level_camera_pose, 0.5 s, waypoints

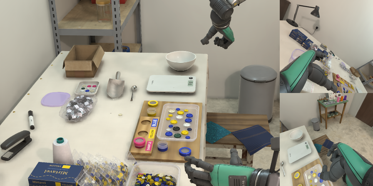R 236 597 1528, -47 83 31, 80 25 54, 19, tips 17 23 106, 17 71 107, 6 44 74, -10 40 66, -21 39 60. L 149 637 884, -23 18 96, 97 -3 24, 96, tips 15 12 123, 21 -106 124, 4 -106 125, -13 -107 122, -28 -104 102. Camera 912, -2 46 89, 100 4 0
R559649632453583531580525554019t500500500i500500500m500500500r500500500l500500500 L537659471477518596597497524096t500500500i500500500m500500500r500500500l500500500

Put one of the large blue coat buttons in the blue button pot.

R560683639469595509589525539020t500499500i500501500m500500501
